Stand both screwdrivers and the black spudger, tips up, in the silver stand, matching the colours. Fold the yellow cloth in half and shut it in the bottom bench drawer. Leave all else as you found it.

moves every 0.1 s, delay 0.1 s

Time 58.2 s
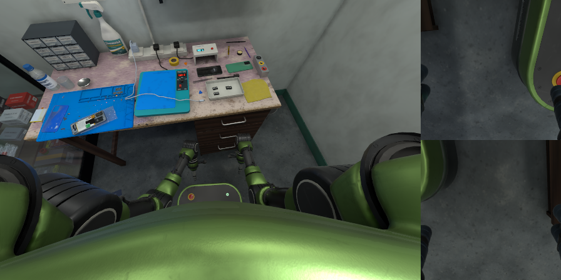C565 R545743318500600500494500600126t500425646i512574647m488574647e551655256 L470742306500600500507500400126t500575645i512426647m488426647e443655248 E497565

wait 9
R500499500 L499499500t500499500i500501500m500501500
R502496502503496500500 L497497501504503501500t500491500i500509500m500509500
R504491505506492501500 L493493502507506501500t500488500i500512500m500512500
R507485508509487502500 L488488503512511502500t500489500i500511500m500511500
R510480511511483502500 L483483504515514503500t500489500i500511500m500511500
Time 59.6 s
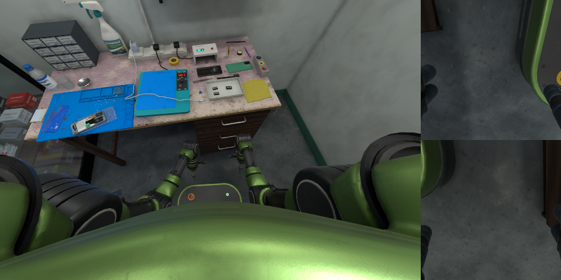C565 R546741319499600503489496599126t500425646i512574647m488574647e551655255 L468741307499600504503504400113t500565646i512436647m488436647e443655246 E497565

R511475512513480502500 L480478505516516504500t500489500i500511500m500511500
R511472513513478502500 L479473505516518505500t500489500i500511500m500511500
R511468513513478501500 L478468506516519506500t500489500i500511500m500511500
R511464514512477501500 L478465506515519507500t500489498i500511497m500511497
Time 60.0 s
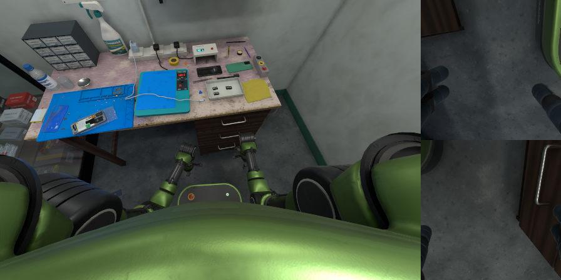C565 R549734324494598516467482593126t500425646i512574647m488574647e551655248 L462734309498598522484521404087t500553646i512449647m488449647e439655236 E497565

R511460513511477500500 L477460506515519508500t500489493i500511492m500511492
R511457514510477500500 L477457506514520508500t500488488i500512487m500512487
R511454514509477499500 L477453507513520509500t500488486i500512487m500512487
R511452514509476499500 L477450508511520510500t500489490i500511491m500511491
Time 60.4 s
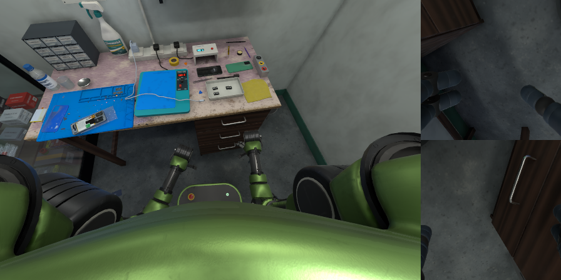C565 R553721329487596526445471578126t500425646i512574647m488574647e552655243 L455721312497592538461534414057t500538637i512464637m488464637e435654226 E497565

R511450514508476499500 L477446509511520511500t500489495i500511496m500511496
R510448514508476498500 L478443509510520512500t500490498i500509499m500509499
R510446515508476498500 L478440510509520513500t500494499
R509445515508476497500 L479437512509519514500t500494499i500506499m500506499
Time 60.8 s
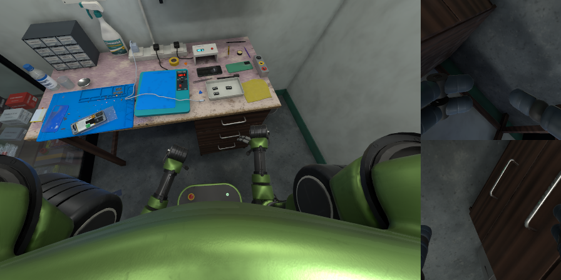C565 R556704334481593531426466558126t500425646i512574647m488574647e551655241 L447703315497587549439537430032t500525630i512476631m488476631e433652219 E497565

R509444515508476497500 L479435514508519514500t500498499i500502499m500502499
R508444515507476497500 L480434516507518514500t500492496i500506497m500506497
R508444516507476496500 L482433518506518515500t500498500i500501500m500501500
R508444516507476496500 L483433521505517515500t500494498i500505499m500505499
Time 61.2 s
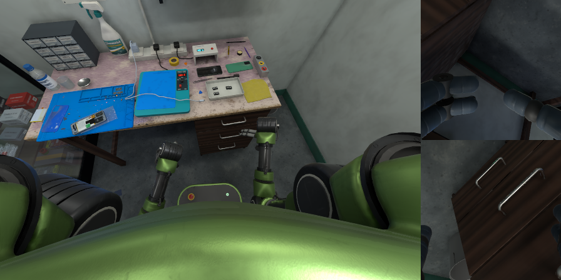C565 R559686339475591532412464532126t500425646i512574647m488574647e551655244 L441682320496582557420532448021t500519628i512481629m488481629e433651217 E497565

R508445516508476496500 L483434525504515515500t500501502i500500501m500500501
R508446516508476496500 L483436528504514514500t500498500i500502500m500502500
R507447517508476495500 L483438533503512513500t500502502i500499501m500499501
R507448517508477495500 L484441538501511512500
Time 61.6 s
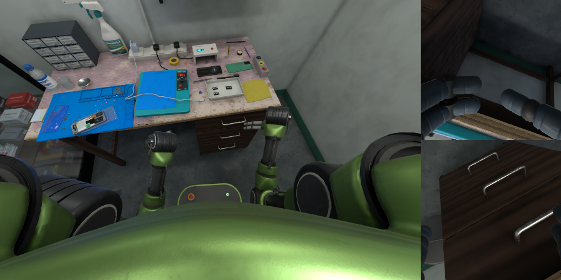C565 R561668345470590532406467504126t500425646i512574647m488574647e552655252 L435661328494578562408520465018t500517628i512483630m488483630e437653224 E497565

R506449518508477494500 L483446544500510511500
R506450518508477494500 L482451549498509510500
R505452519508476494500 L481458555496508509500
R505454520508476495500 L481464559494507507500
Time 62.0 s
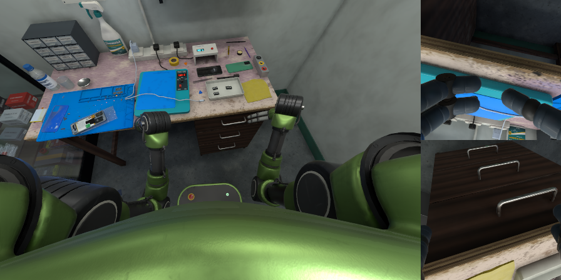C565 R563652351467589532406474477126t500425646i512574647m488574647e554654263 L429644343491578562403508476020t500519630i512482630m488482630e442655245 E497565

R504457522508477495500 L480472564491507506500
R504459523508477494500 L480479566489506505500
R503461524508477494500 L479486568487506504500
R503463525508476494500 L479491569486505503500
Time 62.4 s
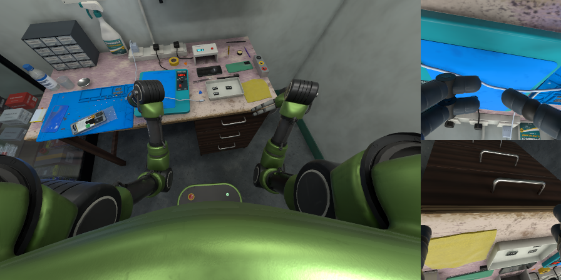C565 R564638358464588530415483451126t500425646i512574647m488574647e557651276 L423635363491584553401500483020t500519630i512482630m488482630e443650272 E497565

R502465525508477495500 L480496567485505502500
R502468524507479495500 L481499562485504502500
R501474519506483496500 L484500550488503501500
R501481514504487497500 L488500537491503501500
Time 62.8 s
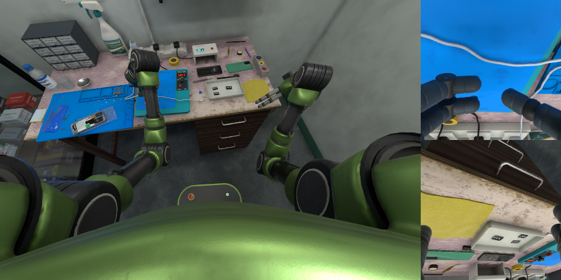C565 R565627366462588528429492430126t500425646i512574647m488574647e561647287 L416634385491592538401495489020t500519630i512482630m488482630e440639295 E497565

R500489507503492498500 L493500521
R500494503 L497500510
R500497500 L499500503500500500500
hold
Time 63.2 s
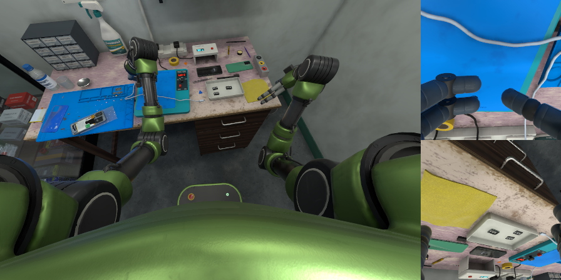C565 R565623369462588527436496423126t500425646i512574647m488574647e563644292 L414634392491594533401494491020t500519630i512482630m488482630e439632304 E497565

hold
L500500499500500500500
hold
hold
R499499498 L500499498
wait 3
R500498499 L500499499
R500494499e500494501 L500494499e500494501
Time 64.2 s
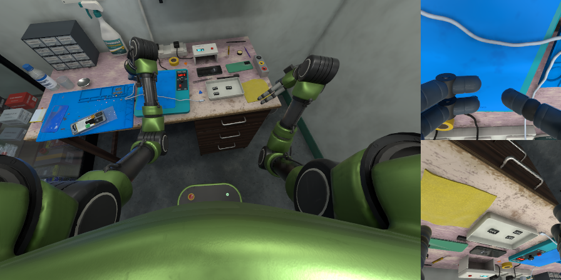C565 R565623368462588527436496423126t500425646i512574647m488574647e563644292 L414634392491594533401494491020t500519630i512482630m488482630e439632304 E497565

R500485499e500486501 L500486499e500486501
R500476499e500477502 L500476499e500477501
R500470499e500472503 L500470499e500472502
R500469499e500471503 L500469499e500471502
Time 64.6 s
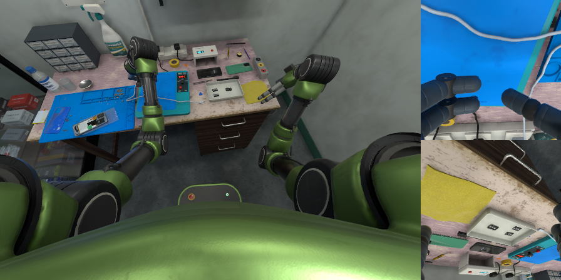C565 R565623368462588527436496423126t500425646i512574647m488574647e563645292 L414634392491594533401494491020t500519630i512482630m488482630e439633304 E497565

R500473499e499473500 L500473499e500472501
R499481499e499479498 L500482499e500479499
hold
hold
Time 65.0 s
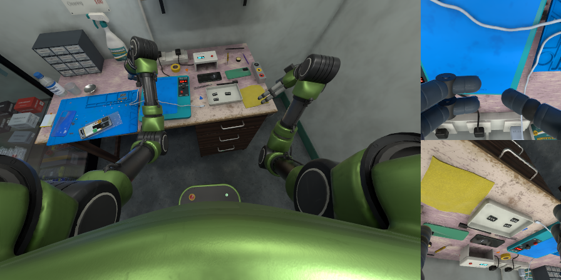C565 R565623368462588527436496423126t500425646i512574647m488574647e563644293 L414634392491594533401494491020t500519630i512482630m488482630e439632304 E497565

R500499499 L499498499
hold
hold
hold
L500499499
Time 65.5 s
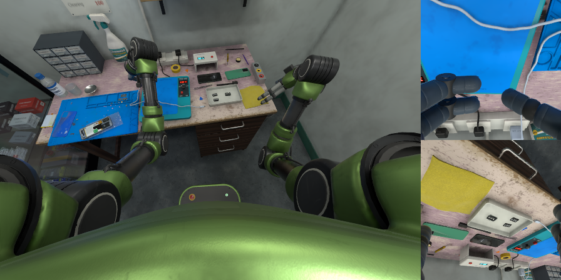C565 R565623368462588527436496423126t500425646i512574647m488574647e563644292 L414634392491594533401494491020t500519630i512482630m488482630e439632304 E497565

B503496499
B507490498
B512483496
B517476495
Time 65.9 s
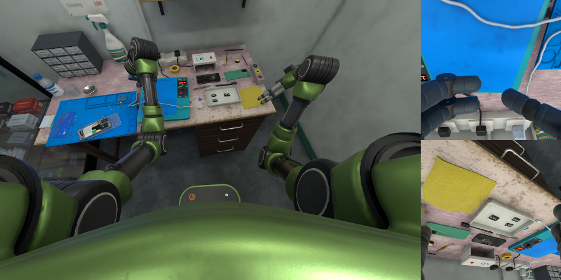C565 R566623369462588528436497423126t500425646i512574647m488574647e563644292 L414634392492594533401494491020t500519630i512482630m488482630e439632304 E497565

B522470493
B525464492
B529459490
R501499499 B532454490
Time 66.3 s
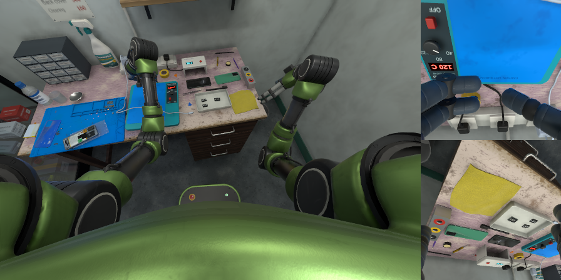C565 R565623369462588527436496423126t500425646i512574647m488574647e561644291 L414634392491594533401494491020t500519630i512482630m488482630e437632302 E497565

B535450489
B537446488
B540443487
B541441486
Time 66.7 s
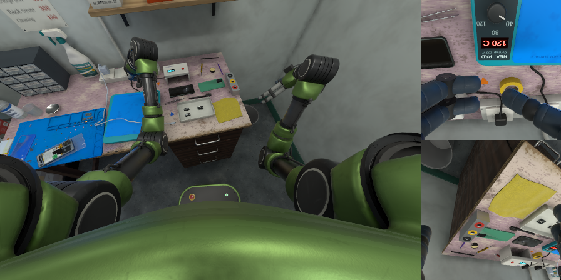C565 R565623369462588527436496423126t500425646i512574647m488574647e560644290 L414634392491594533401494491020t500519630i512482630m488482630e436632301 E497565

B542440486
B542440486
B542440487
B541441487
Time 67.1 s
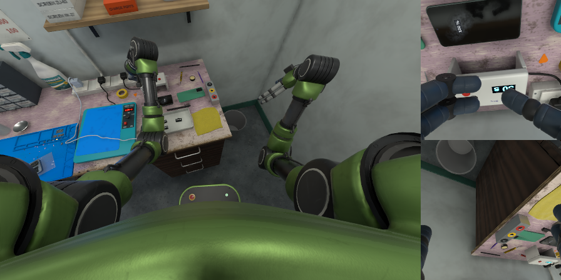C565 R565623368462588527436496423126t500425646i512574647m488574647e559644290 L414634392491594533401494491020t500519630i512482630m488482630e435632301 E497565

B539443487
B537447487
B535450488
B533454490
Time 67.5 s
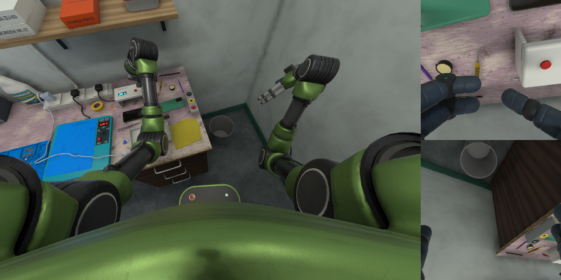C565 R565623368462588527436496423126t500425646i512574647m488574647e559644290 L414634392491594533401494491020t500519630i512482630m488482630e436632301 E497565

B529459491
B525465492
B521470493
B517476495
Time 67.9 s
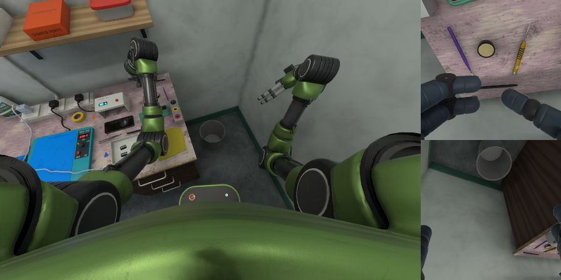C565 R565623368462588527436496423126t500425646i512574647m488574647e560644290 L413634391491594533401494491020t500519630i512482630m488482630e437632302 E497565

B512483496
B507490498
hold
hold
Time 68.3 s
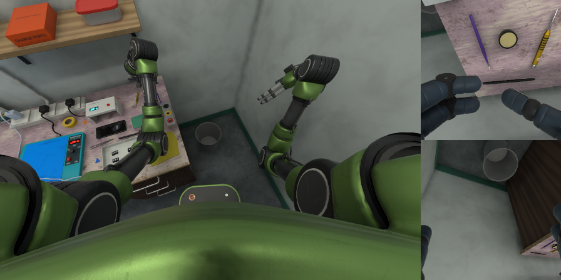C565 R565623368462588527436496423126t500425646i512574647m488574647e562644291 L413634391491594533401494491020t500519630i512482630m488482630e438632303 E497565

hold
hold
hold
hold
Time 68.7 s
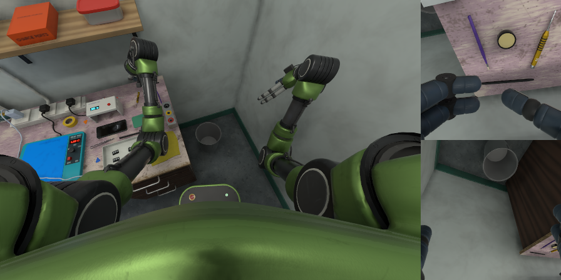C565 R565623368462588527436496423126t500425646i512574647m488574647e563644292 L414634392491594533401494491020t500519630i512482630m488482630e439632304 E497565

hold
hold
E504498
E523488
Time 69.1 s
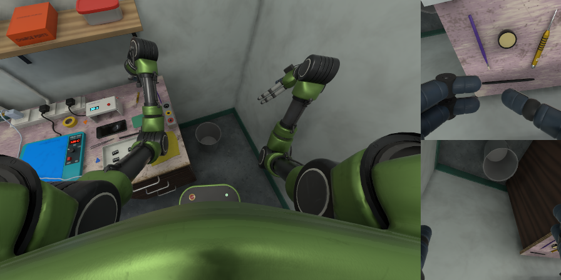C565 R565623368462588527436496423126t500425646i512574647m488574647e563644292 L414634392491594533401494491020t500519630i512482630m488482630e439632304 E497565

E554471
E589453
E614439
E623435
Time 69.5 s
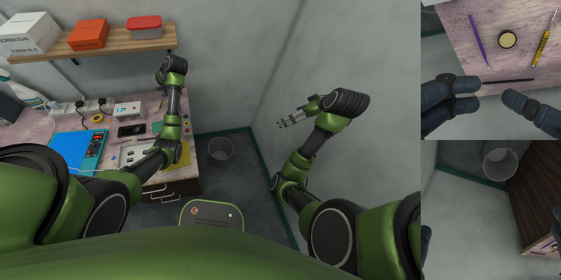C558 R595625347469588536420496440126t500425646i512574647m488574647e574646273 L453636405499594534401494515020t500519630i512482630m488482630e457634314 E510558

E613440
E585455
hold
hold
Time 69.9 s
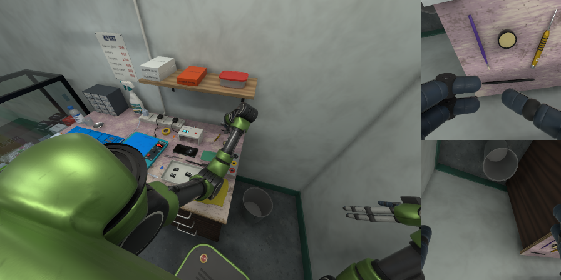C544 R635630289488588546402496481126t500425646i512574647m488574647e585651232 L533641404514594531418494556020t500519630i512482630m488482630e497639320 E536544

hold
hold
hold
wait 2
L490504501503501502500
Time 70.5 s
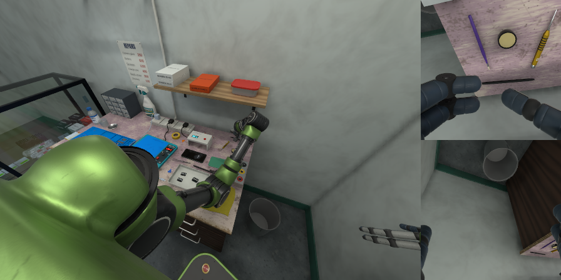C543 R638630283490588546401496486126t500425646i512574647m488574647e585651228 L541642402515594530420494560020t500519630i512482630m488482630e501639320 E539543

L479509502505502505500
L465517505508503508500
L455524508510504510500
L453530516506503511500
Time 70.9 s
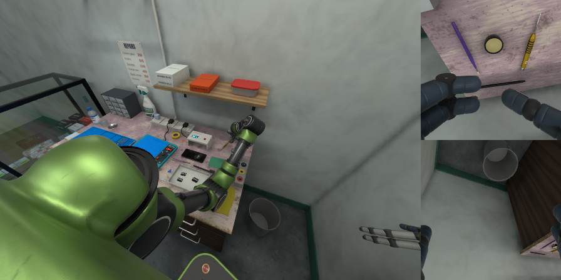C543 R638630283490588546401496486126t500425646i512574647m488574647e585651228 L534645403511593535422486561020t500519630i512482630m488482630e498642317 E539543

L457533524501502511500
L471531531492499508500
L483528534486497505500
L493522532481495502500
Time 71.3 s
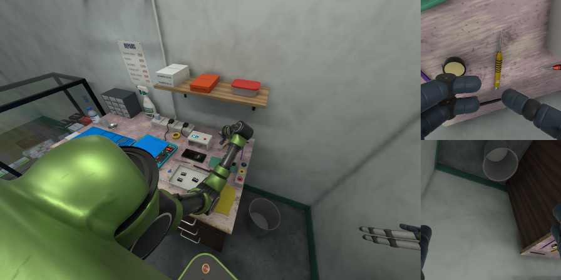C543 R638630283490588546401496486126t500425646i512574647m488574647e585651228 L522655411501594534425478563020t500519630i512482630m488482630e491647315 E539543

L498518528480495501500
L500515523480495499500
L500513518482495499500
L499510512486496499500
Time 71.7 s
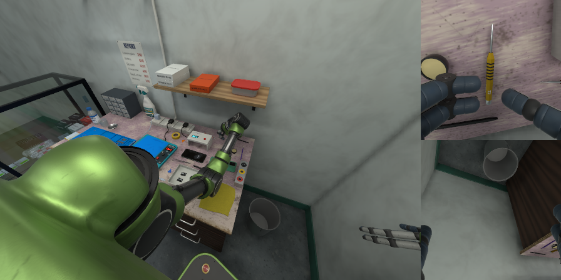C543 R638630283490588546401496486126t500425646i512574647m488574647e585651228 L521662419499599512422492562020t500519630i512482630m488482630e494636328 E539543

L499507507490497499500
L499504503494498499500
hold
hold
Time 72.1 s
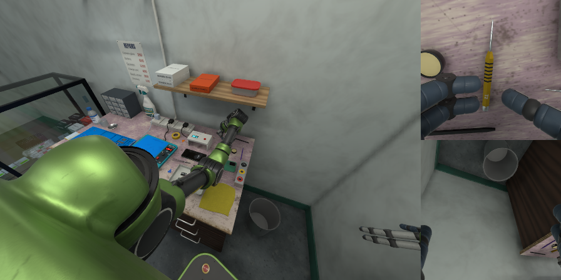C543 R638630283490588546401496486126t500425646i512574647m488574647e585651228 L521665422500600501420500560020t500519630i512482630m488482630e495628336 E539543

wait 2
L500501499
L500503499
L500505498
L500506497
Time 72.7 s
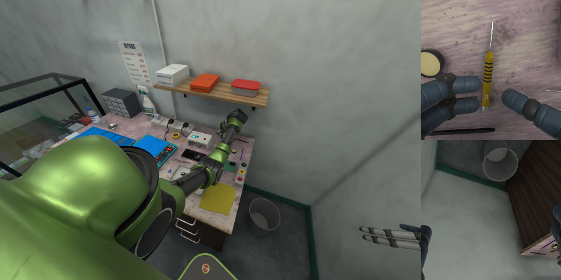C543 R638630283490588546401496486126t500425646i512574647m488574647e585651228 L521665422500600500420500560020t500519630i512482630m488482630e495628336 E539543

L500506497
L500506497
L500506497
L500506497
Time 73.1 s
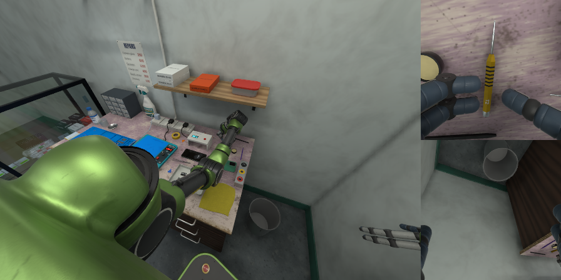C543 R638630283490588546401496486126t500425646i512574647m488574647e585651228 L521668421500600500420500560020t500519630i512482630m488482630e495629336 E539543

L500506498
L500507498
L499507499
L499507499
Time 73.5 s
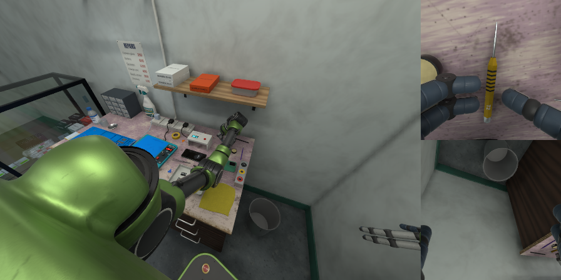C543 R638630283490588546401496486126t500425646i512574647m488574647e585651228 L521670421500600500420500560020t500519630i512482630m488482630e495629335 E539543

L499507499
L499507499
L499507499
L500507499
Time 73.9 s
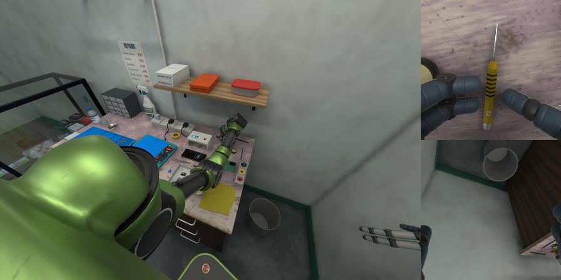C543 R638630283490588546401496486126t500425646i512574647m488574647e585651228 L521673421500600500420500560020t500519630i512482630m488482630e495630335 E539543

L500507499
L500507499
L499506499
L499506499
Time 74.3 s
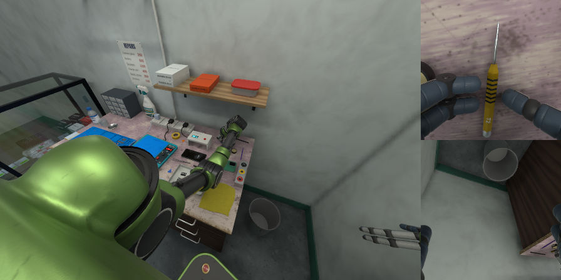C543 R638630283490588546401496486126t500425646i512574647m488574647e585651228 L521675421500600500420500560020t500519630i512482630m488482630e495630334 E539543

L499506499
L500507499
L500499499
hold
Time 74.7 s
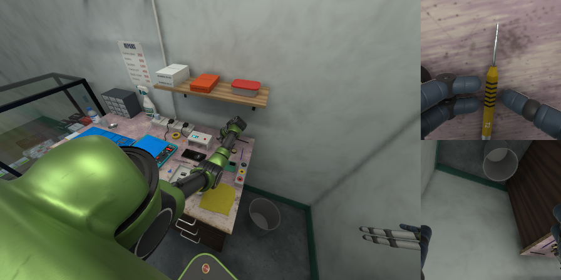C543 R638630283490588546401496486126t500425646i512574647m488574647e585651228 L521677421500600501420500560019t500518629i512482630m488482630e494631335 E539543

Lt500502501
Lt500501501
hold
Lt500501501
Lt500497500i500504500m500504500
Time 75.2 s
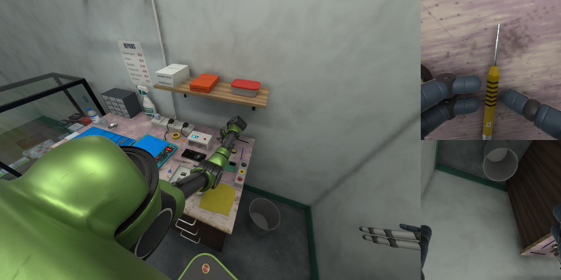C543 R638630283490588546401496486126t500425646i512574647m488574647e585651228 L521676421500600500420500560020t500519629i512482630m488482630e494630334 E539543

Lt500495500i500505500m500505500
hold
Lt500495500i500505500m500505500
Lt500495500i500505500m500505500
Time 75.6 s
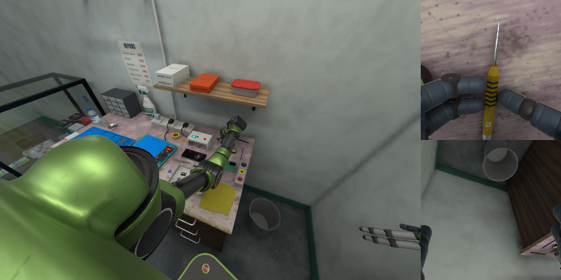C543 R638630283490588546401496486126t500425646i512574647m488574647e585651228 L521676421500600500420500560011t500515629i512487630m488487630e494630334 E539543

Lt500495500i500505500m500505500
Lt500500501i500501500m500501500
Lt500498499i500501499m500501499
Lt500497497i500502498m500502498
hold
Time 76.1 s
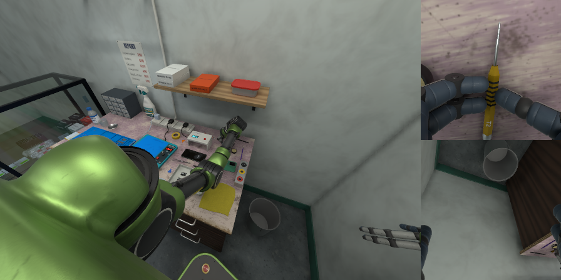C543 R638630283490588546401496486126t500425646i512574647m488574647e585651228 L521676421500600500420500560006t500512630i512489631m488489631e494630334 E539543

Lt500496498i500503499m500503499
hold
Lt500497499
hold
hold
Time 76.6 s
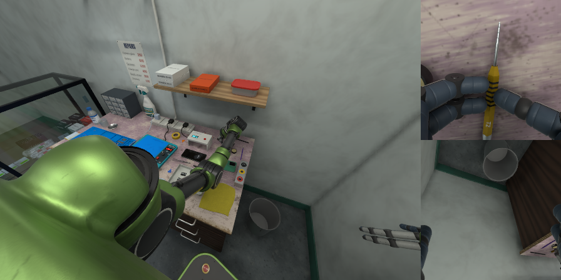C543 R638630283490588546401496486126t500425646i512574647m488574647e585651228 L521676421500600500420500560005t500511629i512490631m488490631e494630334 E539543

L499495499
L499490499
L499482499
L500475499501500499500
L503471494505498495500
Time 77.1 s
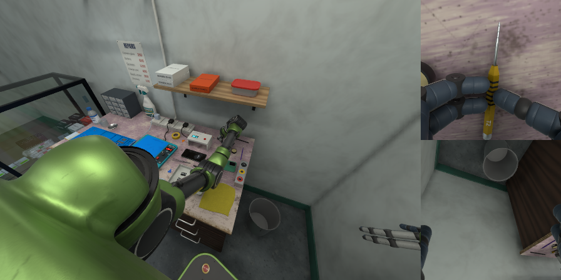C543 R638630283490588546401496486126t500425646i512574647m488574647e585651228 L521674421500600500420500560004t500511629i512490631m488490631e494630334 E539543

L507472488509495490500
L510477483511492486500
L511482481510490482500
L512487482508489480500
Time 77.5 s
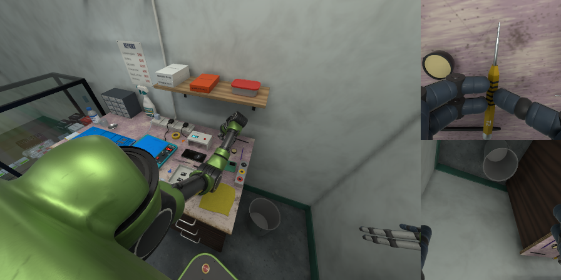C543 R638630283490588546401496486126t500425646i512574647m488574647e585651228 L523665418508599508417502556004t500511629i512490631m488490631e493634331 E539543

L512490484505488479500
L512491487502488479500
L512491489500488478500
L511491490498488478500
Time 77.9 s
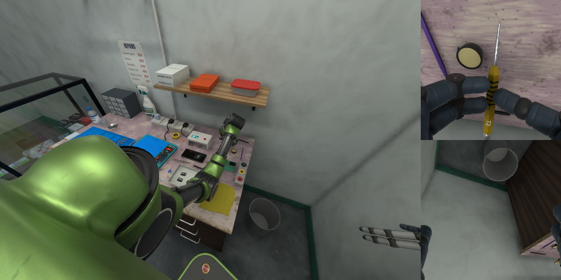C543 R638630283490588546401496486126t500425646i512574647m488574647e585651228 L528661413529594518413518546004t500511629i512490631m488490631e490640325 E539543

L511491491497488478500
L512491492496488479500
L512491493495488479500
L512490494494488479500
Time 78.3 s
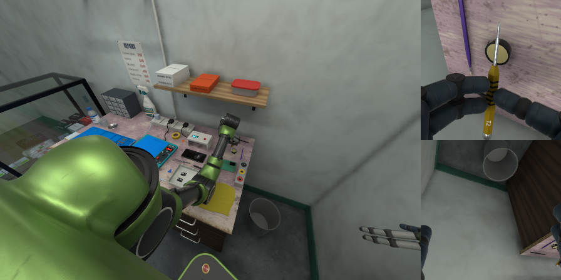C543 R638630283490588546401496486126t500425646i512574647m488574647e585651228 L532659410548585522414540533004t500511629i512490631m488490631e486643323 E539543

L512490494493488479500
L512490494493488479500
L511490494492488479500
L511489494491488480500
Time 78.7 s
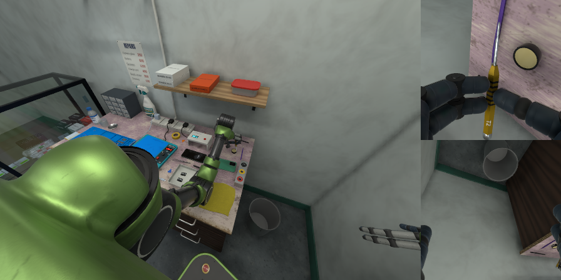C543 R638630283490588546401496486126t500425646i512574647m488574647e585651228 L537656409563574524423561518004t500511629i512490631m488490631e484644323 E539543

L511489494491488480500
L511489493490488480500
L510489493490488480500
L509489492489488481500
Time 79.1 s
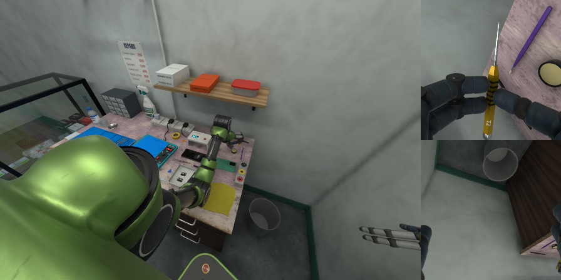C543 R638630283490588546401496486126t500425646i512574647m488574647e585651228 L541652407575560527437578501004t500511629i512490631m488490631e481646321 E539543

L508488491488489481500
L508488489488489482500i500503498m500503498
L507489489488489483500
L504492492491492487500
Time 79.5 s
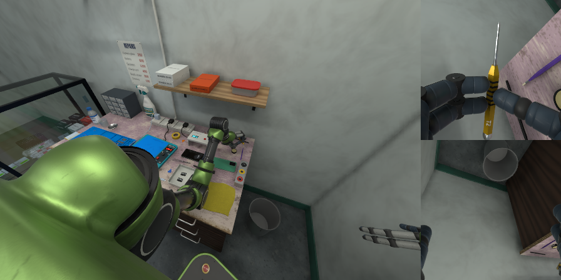C543 R638630283490588546401496486126t500425646i512574647m488574647e585651228 L545648405582547531456588483004t500511629i512490631m488490631e479648319 E539543

hold
L500497498
hold
hold
